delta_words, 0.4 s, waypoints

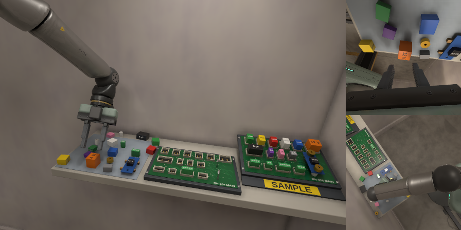R -231 329 537, -9 83 -56, 99 12 2, 39. Base. Camera 401, 2 37 93, 100 -6 0

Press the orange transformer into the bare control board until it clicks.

R down 12 tipnear 7 cw 10 tipright 7
